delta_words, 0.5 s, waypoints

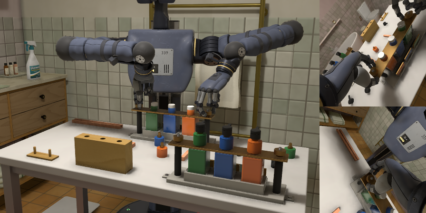R -75 302 1284, 1 100 0, -9 0 100, 35, tips 15 22 124, 24 72 125, 7 72 125, -10 40 66, -21 39 59. L 165 304 1182, 0 100 0, 79 0 62, 35, tips 15 -21 124, 23 -71 125, 6 -72 125, -10 -40 66, -22 -40 59. Base. Camera 1277, 0 24 97, 100 0 0

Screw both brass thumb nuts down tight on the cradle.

R right 1 ccw 24 open 1t500500500i500500500m499501501r500500500l500500500 L right 1 near 1 ccw 26t500500500i500499500m500500500r500500499l501500500 B500500500
